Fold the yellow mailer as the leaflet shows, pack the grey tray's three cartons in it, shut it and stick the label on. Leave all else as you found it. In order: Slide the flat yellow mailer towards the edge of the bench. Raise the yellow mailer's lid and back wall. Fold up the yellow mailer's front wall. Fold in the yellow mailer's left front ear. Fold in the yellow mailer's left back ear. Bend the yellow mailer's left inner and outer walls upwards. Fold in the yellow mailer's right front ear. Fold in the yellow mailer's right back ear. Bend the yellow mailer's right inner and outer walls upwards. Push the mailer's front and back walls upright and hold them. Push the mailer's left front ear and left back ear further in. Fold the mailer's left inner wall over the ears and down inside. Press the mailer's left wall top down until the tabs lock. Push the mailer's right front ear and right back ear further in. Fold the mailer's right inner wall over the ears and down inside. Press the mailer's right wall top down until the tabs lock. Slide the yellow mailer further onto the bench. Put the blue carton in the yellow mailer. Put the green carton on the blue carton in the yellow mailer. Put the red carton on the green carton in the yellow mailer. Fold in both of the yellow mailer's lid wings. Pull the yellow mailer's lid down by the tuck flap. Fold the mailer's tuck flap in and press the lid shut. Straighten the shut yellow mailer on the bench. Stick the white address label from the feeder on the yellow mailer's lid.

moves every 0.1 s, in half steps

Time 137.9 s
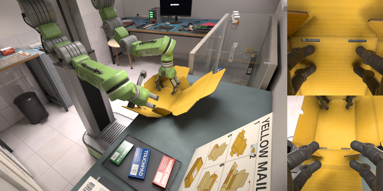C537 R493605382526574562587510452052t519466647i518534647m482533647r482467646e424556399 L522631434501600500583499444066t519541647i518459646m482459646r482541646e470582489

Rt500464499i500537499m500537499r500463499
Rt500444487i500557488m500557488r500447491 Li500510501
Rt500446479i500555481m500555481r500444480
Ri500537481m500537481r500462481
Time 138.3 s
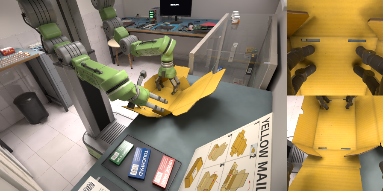C537 R493605382526574562587510452126t519409635i518591637m482591637r482410637e424556399 L522631434501600499583499444066t519541647i518459647m482459647r482541646e470582490

Ri500518488m500518488
hold
Rr500497498
Rt500499498 Lm500507501
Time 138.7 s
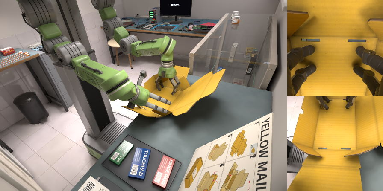C537 R493606382526574562587510452126t519399628i518601629m482601629r482399629e424556399 L522631434501600500583499444066t519541647i518459647m482459647r482541646e470582489

R503510500
R504542499
R506572498
R506584498
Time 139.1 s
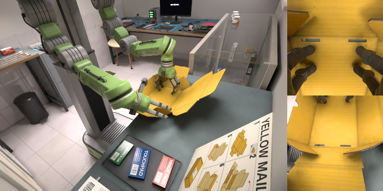C537 R493616382526574563587511452126t519399627i518601629m482601629r482398629e425560398 L522631434501600500583499444066t519541647i518459647m482459646r482541646e470582489

R506578498500498500500
R511568501497494500500
R519554505497490500500 Li500510500
R533534513499486498500
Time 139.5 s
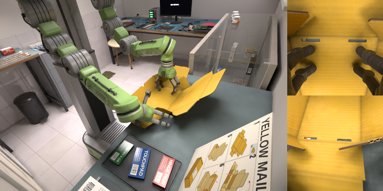C537 R496629383522574564590510457126t519399627i518601629m482601629r482397628e429564396 L522631434501600500583499444066t519541647i518459647m482459646r482541646e470582490

R536514518498484497500
R516500521
R489494521
R474492522
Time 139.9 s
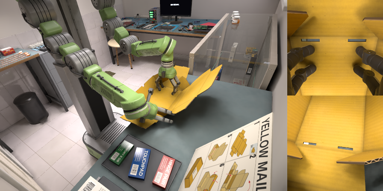C537 R497628387520574564592509462126t519399627i518602629m482601629r482397628e431563397 L522631434501600500583499444066t519541647i518459646m482459646r482541646e470582489

R471494522499498498500i500501499
R473504521498498494500
R476514518496498488500
R484524515494500482500i500501499 Lm500506502
